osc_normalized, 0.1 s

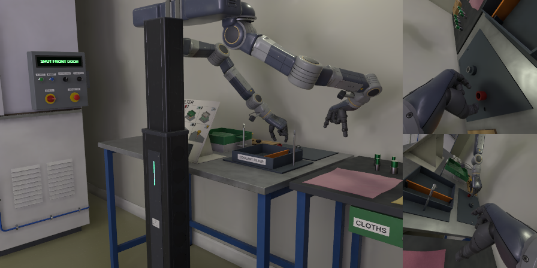R 422 -434 1022, 5 17 -98, 34 93 18, 70, tips 15 -12 123, 16 104 124, 6 43 74, -10 40 66, -21 39 60. L 563 -71 913, 40 9 -91, -21 98 0, 25, tips 15 -19 124, 15 -75 125, 6 -43 74, -10 -40 66, -21 -39 59. Base. Camera -994 -1153 1270, 67 72 -17, 73 -68 -1

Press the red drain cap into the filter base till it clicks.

[0.000, 0.000, 0.000, 0.000, 0.000, 0.000, -0.47, 0.000, 0.000, 0.000, 0.000, 0.000, 0.000, 0.000, 0.000, 0.000, 0.000, 0.000, 0.000, 0.000, 0.000, 0.000, 0.002, 0.004, -0.027, 0.000, 0.000, 0.000, 0.47, 0.000, 0.000, 0.000, 0.000, 0.000, 0.000, 0.000, 0.000, 0.000, 0.000, 0.000, 0.000, 0.000, 0.000, 0.000, 0.000, 0.000, 0.000]
